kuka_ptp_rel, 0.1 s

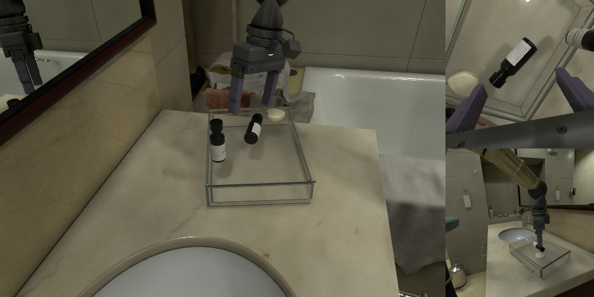R joints -2 63 43 82 -37 45 37, 577 299 127, -3 23 -97, -22 95 23, 91. Torso joints 727. Camera 40 663 486, 71 -39 -59, -50 -86 -4

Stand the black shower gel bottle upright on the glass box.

PTP_REL {A1 0.19, A2 1.74, A3 0.33, A4 -4.55, A5 4.30, A6 5.49, A7 2.17}
GRIP(82.7)
